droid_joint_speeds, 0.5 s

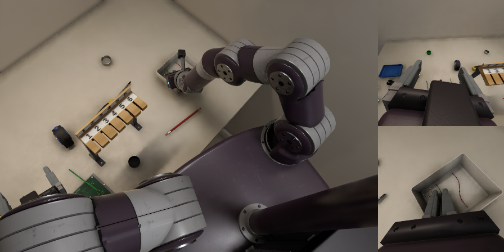R joints -11 37 85 41 34 -25 165, 518 -150 23, 63 -11 -77, -18 -98 0, 12. L joints 77 -1 39 136 -71 -58 -2, 293 401 315, 85 14 -50, 9 -99 -13, 94. Torso joints 807. Base. Camera 37 223 1025, 25 -29 -92, -54 -83 11

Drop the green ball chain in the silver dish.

[0.01, 0.00, 0.00, 0.00, -0.01, 0.00, 0.00, 0.90, 0.00, 0.00, 0.00, 0.00, 0.00, 0.00, 0.00, 0.00, 0.000, 0.000, 0.000, 0.000]
